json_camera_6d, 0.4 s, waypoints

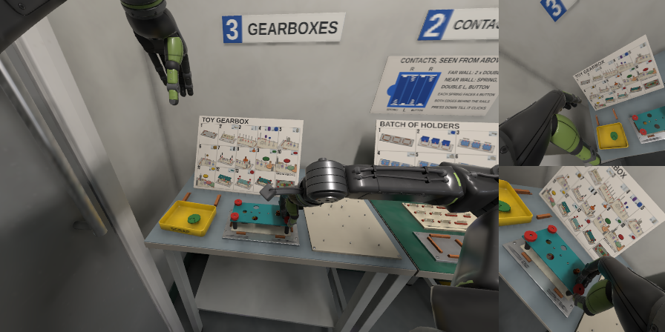R 111 149 509, 2 87 49, -14 -48 87, 17, tips 15 31 124, 24 63 125, 5 63 125, -10 42 56, -22 41 51. L -141 -150 372, 1 87 49, 10 48 -87, 96, tips 15 12 123, 21 -106 124, 4 -106 125, -13 -107 121, -28 -104 102. Base. Camera 445, 0 -87 -50
{"right": {"position": [0.111, 0.149, 0.509], "rotation": [-0.990, 0.085, -0.114, -0.141, -0.480, 0.866], "gripper": 0.017, "thumb": [0.015, 0.031, 0.124], "index": [0.024, 0.063, 0.125], "middle": [0.005, 0.063, 0.125], "ring": [-0.010, 0.042, 0.056], "little": [-0.022, 0.041, 0.051]}, "left": {"position": [-0.141, -0.150, 0.372], "rotation": [0.995, -0.054, 0.079, 0.095, 0.485, -0.869], "gripper": 0.096, "thumb": [0.015, 0.012, 0.123], "index": [0.021, -0.106, 0.124], "middle": [0.004, -0.106, 0.125], "ring": [-0.013, -0.107, 0.121], "little": [-0.028, -0.104, 0.102]}, "base": [0.000, 0.000, 0.000]}

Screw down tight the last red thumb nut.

{"right": {"position": [0.110, 0.149, 0.510], "rotation": [-0.744, -0.307, 0.593, 0.668, -0.380, 0.640], "gripper": 0.002, "thumb": [0.017, 0.047, 0.119], "index": [0.022, 0.057, 0.123], "middle": [0.006, 0.054, 0.121], "ring": [-0.010, 0.044, 0.055], "little": [-0.021, 0.041, 0.051]}, "left": {"position": [-0.141, -0.150, 0.373], "rotation": [0.995, -0.054, 0.079, 0.095, 0.485, -0.869], "gripper": 0.096, "thumb": [0.015, 0.012, 0.123], "index": [0.021, -0.106, 0.124], "middle": [0.004, -0.106, 0.125], "ring": [-0.013, -0.106, 0.121], "little": [-0.028, -0.103, 0.103]}, "base": [0.000, 0.000, 0.000]}
